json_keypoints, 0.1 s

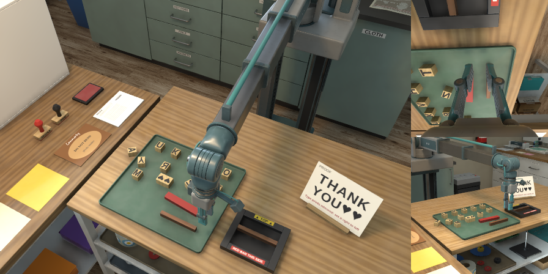R 992 68 75, 0 0 -100, 100 0 0, 23. Camera 1484 329 997, -60 -32 -73, -47 88 0
{"arm": {"points": [992.5, 68.5, 195.0, 970.9, 68.4, 75.0, 1014.1, 68.4, 75.0]}}

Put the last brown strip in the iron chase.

{"arm": {"points": [1009.9, 8.0, 188.0, 988.3, 7.5, 68.0, 1031.4, 7.4, 68.0]}}
